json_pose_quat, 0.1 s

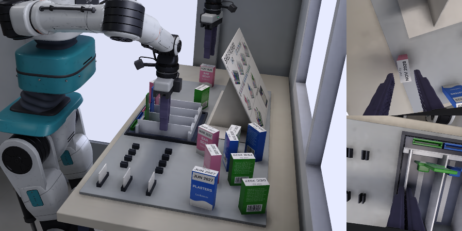R 402 -65 50, -1 0 -100, 7 100 0, 2. L 495 436 147, 1 0 -100, -26 -97 0, 42. Base. Camera 584 -1228 632, -12 90 -42, 99 15 5
{"right": {"position": [0.402, -0.065, 0.050], "rotation": [0.003, -0.033, -0.999, 0.001], "gripper": 0.002}, "left": {"position": [0.495, 0.436, 0.147], "rotation": [0.000, -0.991, 0.132, -0.003], "gripper": 0.042}, "base": [0.000, 0.000, 0.000]}

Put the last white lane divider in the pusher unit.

{"right": {"position": [0.402, -0.065, 0.048], "rotation": [0.003, -0.033, -0.999, 0.000], "gripper": 0.014}}
